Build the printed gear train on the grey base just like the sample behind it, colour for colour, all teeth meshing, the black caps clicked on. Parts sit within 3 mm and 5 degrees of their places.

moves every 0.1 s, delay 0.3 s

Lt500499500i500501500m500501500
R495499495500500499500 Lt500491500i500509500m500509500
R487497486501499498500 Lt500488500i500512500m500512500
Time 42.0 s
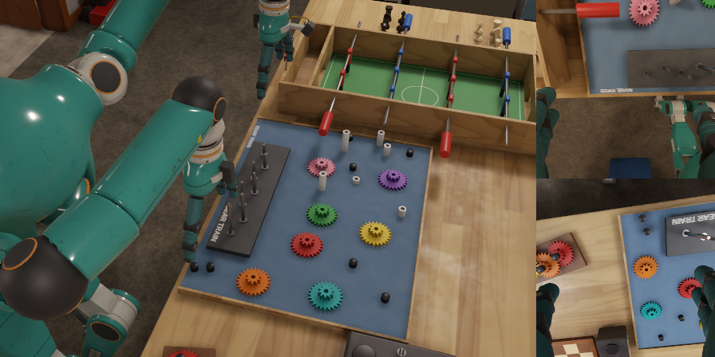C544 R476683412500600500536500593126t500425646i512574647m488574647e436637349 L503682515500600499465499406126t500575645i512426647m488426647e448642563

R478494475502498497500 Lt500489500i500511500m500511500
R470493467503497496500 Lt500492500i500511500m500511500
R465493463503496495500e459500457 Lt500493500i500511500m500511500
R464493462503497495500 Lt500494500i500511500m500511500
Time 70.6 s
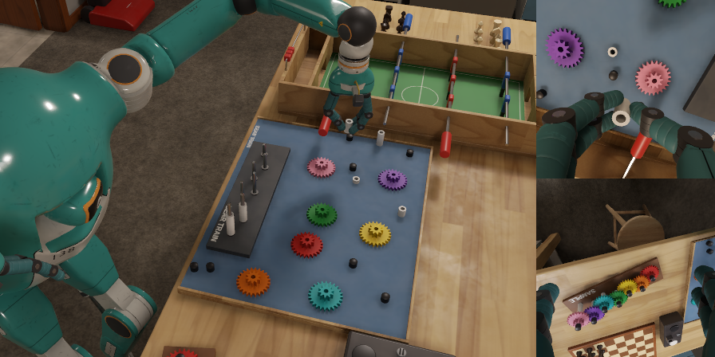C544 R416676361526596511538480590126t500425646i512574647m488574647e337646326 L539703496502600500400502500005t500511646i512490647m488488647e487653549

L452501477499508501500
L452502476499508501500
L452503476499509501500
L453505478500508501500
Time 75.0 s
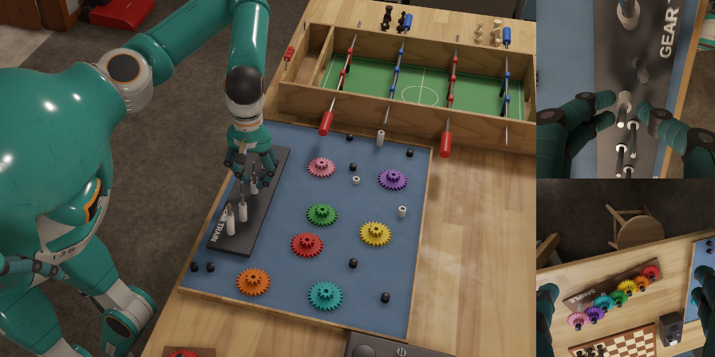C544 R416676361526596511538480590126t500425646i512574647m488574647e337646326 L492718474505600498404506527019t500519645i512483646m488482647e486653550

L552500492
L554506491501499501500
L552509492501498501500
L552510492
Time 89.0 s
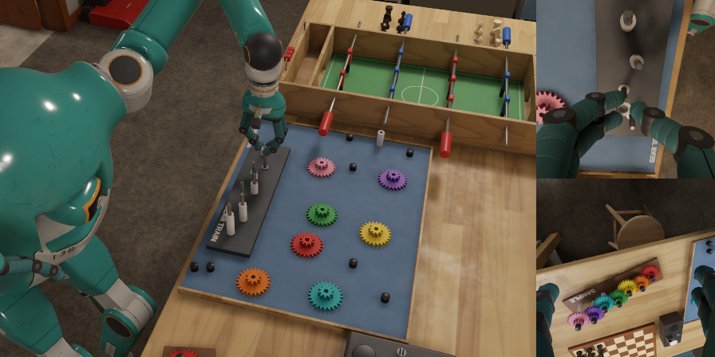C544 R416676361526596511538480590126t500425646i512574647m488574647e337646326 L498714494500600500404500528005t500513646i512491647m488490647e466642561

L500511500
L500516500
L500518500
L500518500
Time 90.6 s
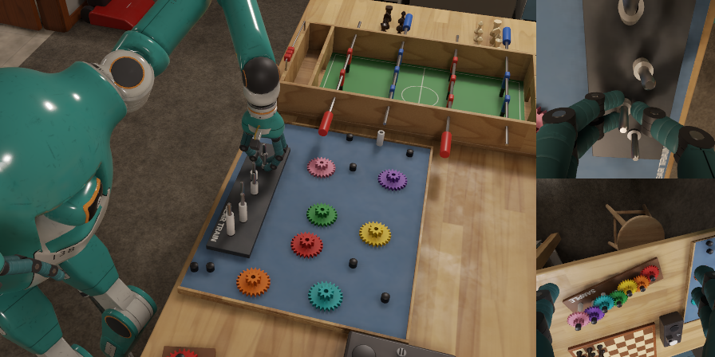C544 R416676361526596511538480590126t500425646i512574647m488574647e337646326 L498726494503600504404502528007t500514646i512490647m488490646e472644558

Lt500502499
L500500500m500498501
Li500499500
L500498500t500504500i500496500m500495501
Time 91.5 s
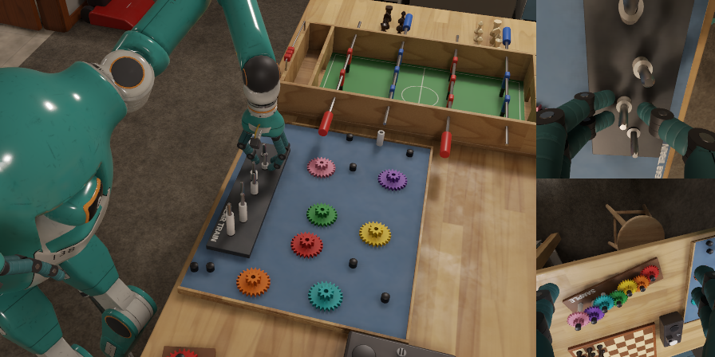C544 R416676361526596511538480590126t500425646i512574647m488574647e337646326 L498724494502600504404501527025t500522646i512480647m488480647e471644559

L524486508497466501500
L524490508497465501500e501502501
L524491508497465500500e501503501
L523492508497465499500
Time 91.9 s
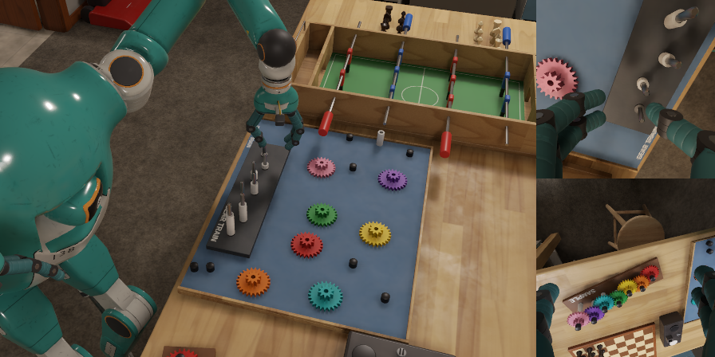C544 R416676361526596511538480590126t500425646i512574647m488574647e337646326 L506712496500600501400500490039t500529646i512473647m488473647e468642560

L523492508498465499500
L523492508498465498500
L523494508498465498500
L523496508498465498500
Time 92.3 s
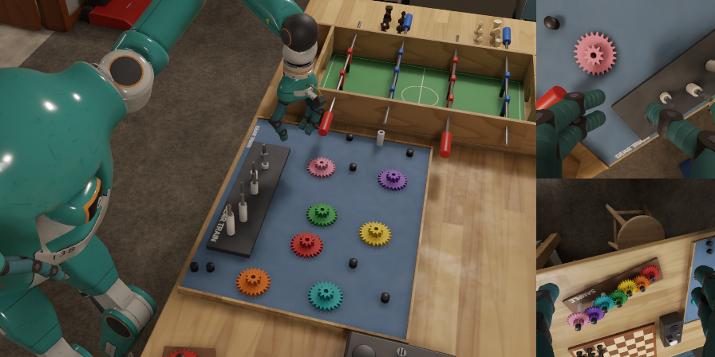C544 R416676361526596511538480590126t500425646i512574647m488574647e337646326 L516708500500600496420497440039t500529646i512472647m488473647e468643560

L524498508498465497500
L523499508498465497500
L523499508499465497500
L523500508500465497500
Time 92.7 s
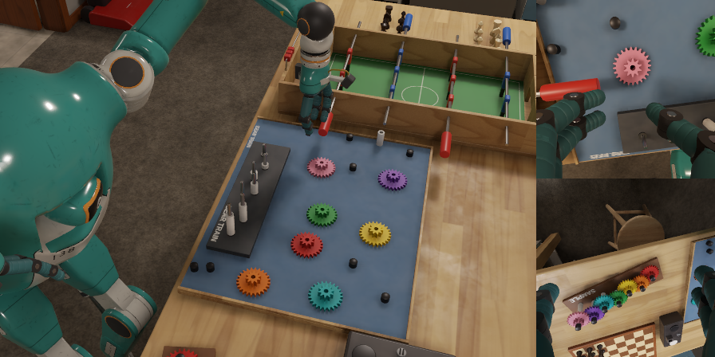C544 R416675361526596511538480590126t500425646i512574647m488574647e337646326 L527705503505600493462496408039t500529646i512472647m488473647e470643559

L524500507500465496500
L524501507500465496500
L523502507501465496500
L523504508501464497500
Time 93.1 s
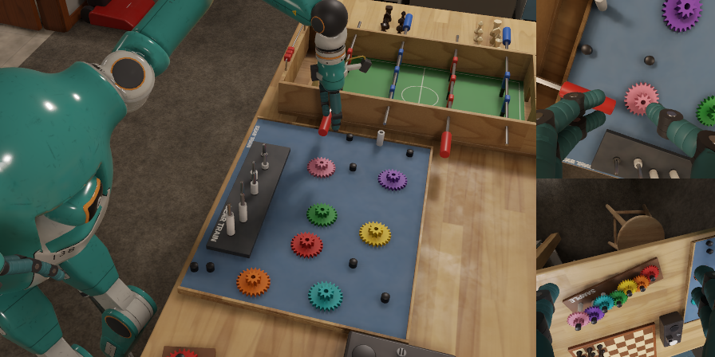C544 R416676361526596511538480590126t500425646i512574647m488574647e337646326 L537705507511599496514494401039t500529646i512472647m488473647e473644557

L524505507501464497500
L524505507502465497500
L524506507503465497500
L524506507503465497500e523517482
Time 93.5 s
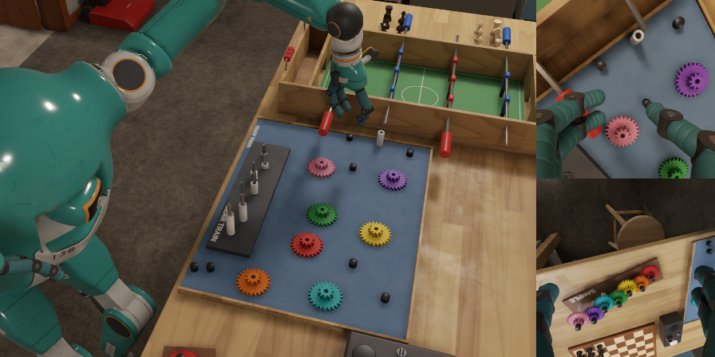C544 R416676361526596511538480590126t500425646i512574647m488574647e337646326 L548706510516599504563493423039t500529646i512472647m488473647e479649554

L524509507503465498500e522514479
L523516506503468498500e523517477
L520525505503472498500
L512529503502483499500
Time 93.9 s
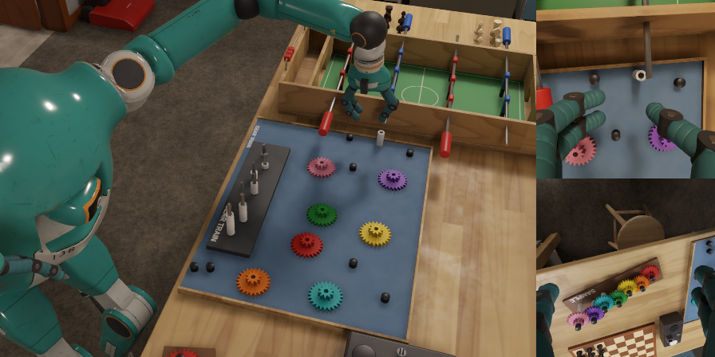C544 R416675361526596511538480590126t500425646i512574647m488574647e337646326 L558709514514598516594492466039t500529646i512472647m488473647e489657548

L503528501
L500521501
L500512500
L500505500
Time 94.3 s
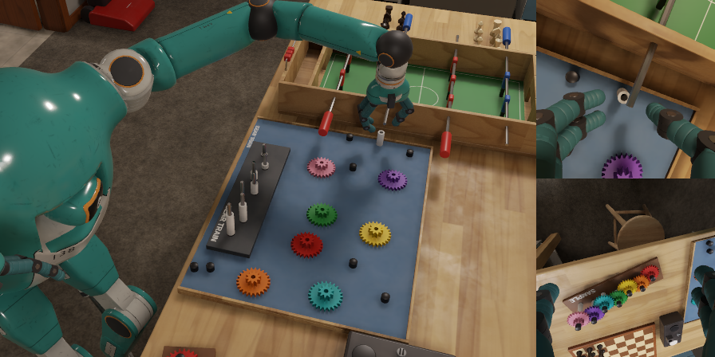C544 R416676361526596511538480590126t500425646i512574647m488574647e337646326 L566718516507597524599491505039t500529646i512472647m488473647e497664539

hold
hold
hold
L500505502
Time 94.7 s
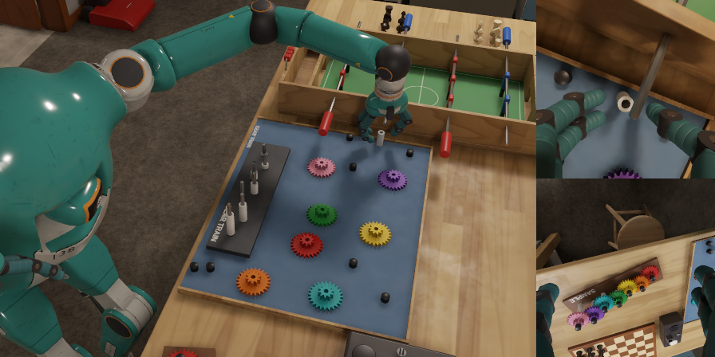C544 R416676361526596511538480590126t500425646i512574647m488574647e337646326 L566725516508597524599491505039t500529646i512472647m488473647e497666539

L501511503
L501512504
L501509503t500496500i500505500m500504500
L500505501t500495500m500505500
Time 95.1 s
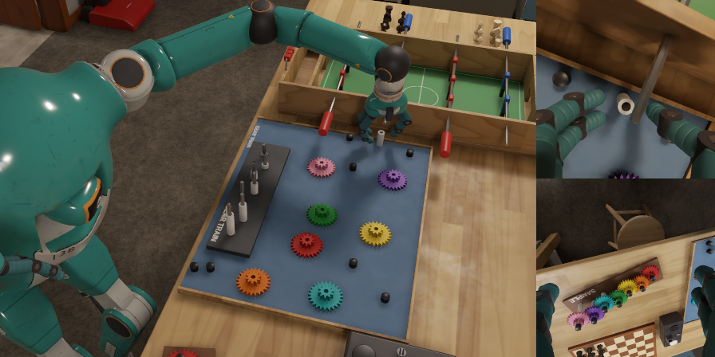C544 R416676361526596511538480590126t500425646i512574647m488574647e337646326 L566726517508597524599491505039t500529646i512472647m488473647e497666540

L500503500t500495500i500505500m500505500
Lt500495500i500505500m500505500
Lt500495500i500505500m500505500
Lt500495500i500505500m500505500
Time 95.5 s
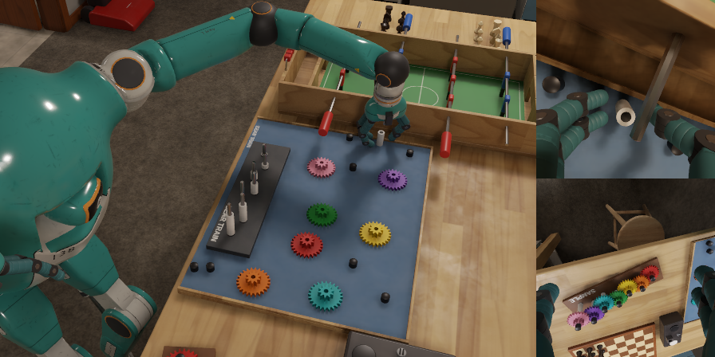C544 R416676361526596511538480590126t500425646i512574647m488574647e337646326 L567730517508597524599491505032t500525645i512476647m488476647e497668540

L500501500t500498499i500502499m500502499
Lt500497499i500503499m500503499
Lt500497499i500503499m500503499
hold
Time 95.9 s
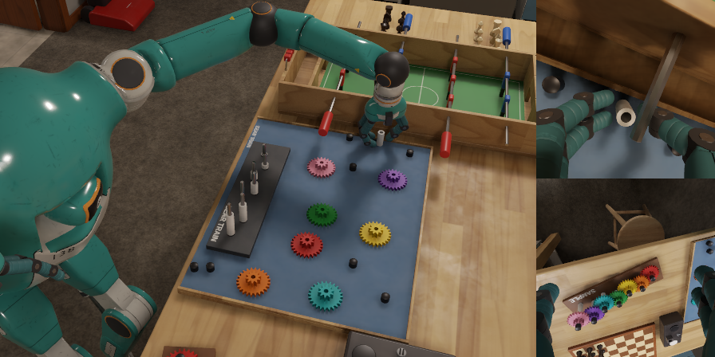C544 R416676361526596511538480590126t500425646i512574647m488574647e337646326 L567730518508597524599491505021t500519645i512482647m488480647e497668540

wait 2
Lm500501500
Lt500498501i500503501m500503501
hold
Lt500497501i500503501m500503501
Lt500496500i500505500m500505500
Lt500495500i500505500m500505500
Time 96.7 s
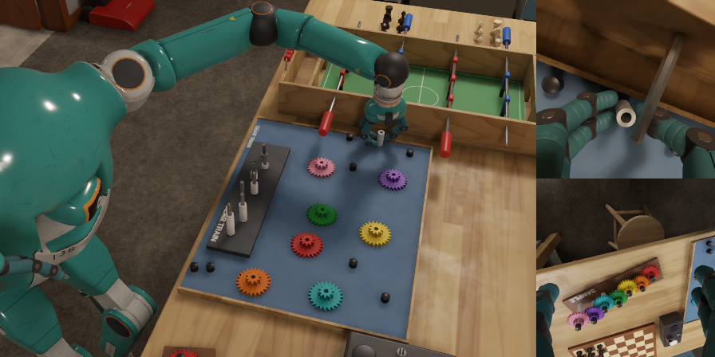C544 R416676361526596511538480590126t500425646i512574647m488574647e337646326 L567730518508597524599491505015t500516645i512485646m488484646e497668540

Lt500495500i500506500m500506500
Lt500499499i500501499m500502499
Lt500497498i500503498m500503498
Li500502498
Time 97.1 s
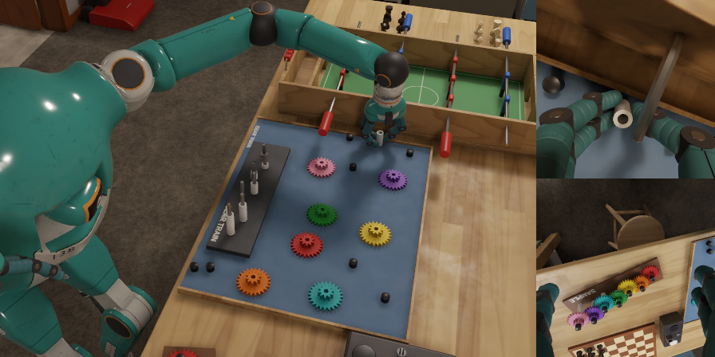C544 R416676361526596511538480590126t500425646i512574647m488574647e337646326 L567730518508597524599491505008t500513646i512489647m488487647e497668540

L500499500
L500493500
L500487499
L501490493
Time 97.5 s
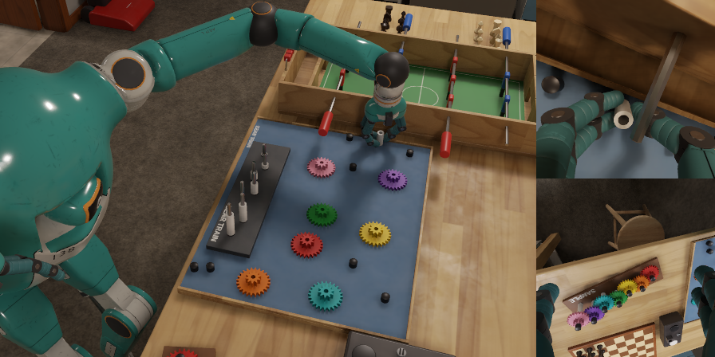C544 R416676361526596511538480590126t500425646i512574647m488574647e337646326 L567730518508597524599491505006t500512645i512490646m488488647e497668540

L502496486
L502500483
L502500483
L502500483
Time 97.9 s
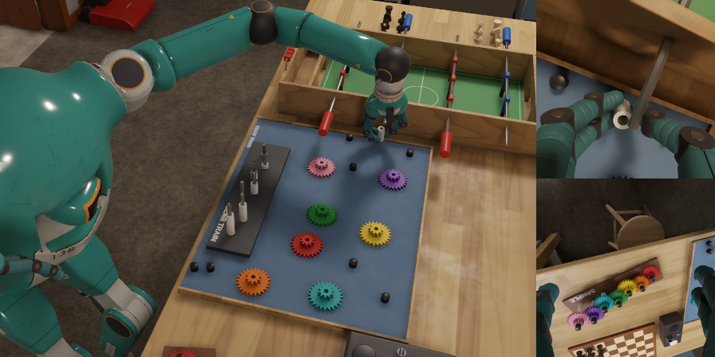C544 R416675361526596511538480590126t500425646i512574647m488574647e337646326 L567726516508597524599491505006t500512645i512490646m488488646e497667539

L502498484
L501489491
L500478497
L494467497
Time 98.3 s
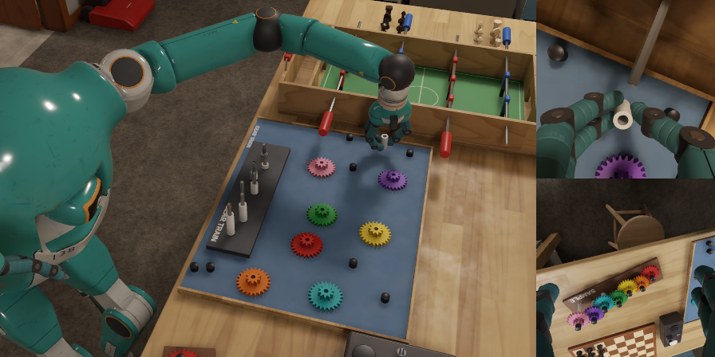C544 R416676361526596511538480590126t500425646i512574647m488574647e337646326 L568726509508597524599491505006t500512645i512490646m488488646e500669535

L486462493
L473471486499499501500
L461484480
L456491477499500501500
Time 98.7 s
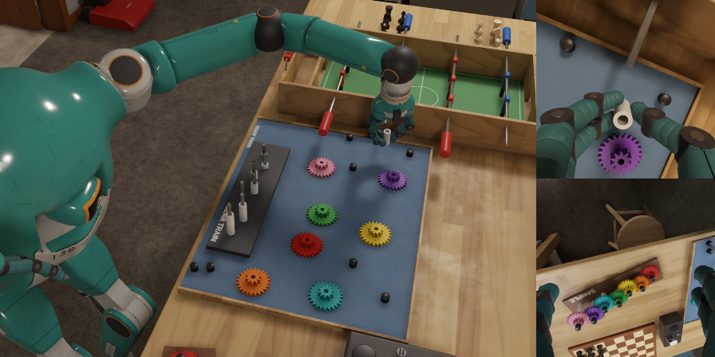C544 R416676361526596511538480590126t500425646i512574647m488574647e337646326 L567717506508597524599491505006t500512645i512490646m488488646e500666534

L454493476499500502500
L454494476499500502500
L455495476498500502500
L454495475
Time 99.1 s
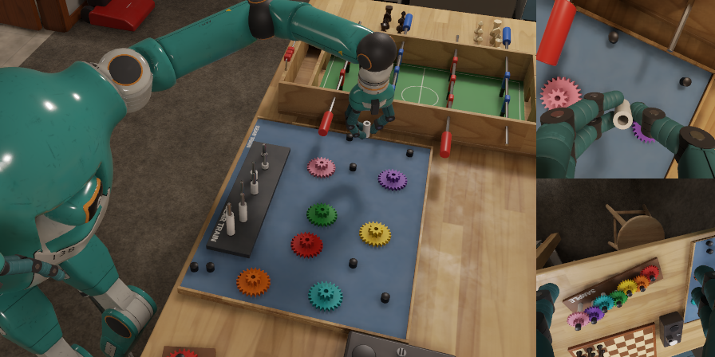C544 R416676361526596511538480590126t500425646i512574647m488574647e337646326 L551708498507597523599491505006t500512645i512490646m488488646e497662539

L454496475498499502500e500495498
L454496475e502497496
L454497476498500502500e504499493
L454498475498500503500e507501490
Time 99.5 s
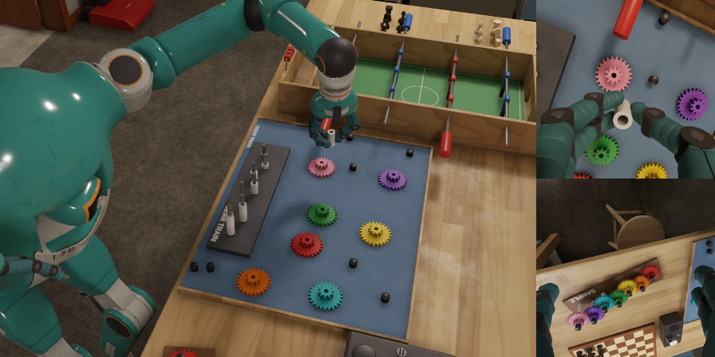C544 R416676361526596511538480590126t500425646i512574647m488574647e337646326 L531705487506598521600493505006t500512645i512490646m488488646e495659541

L454498475e510502485
L454499475499500502500e512502481
L456500476499500502500e512499479
L465501481498500502500e509498481
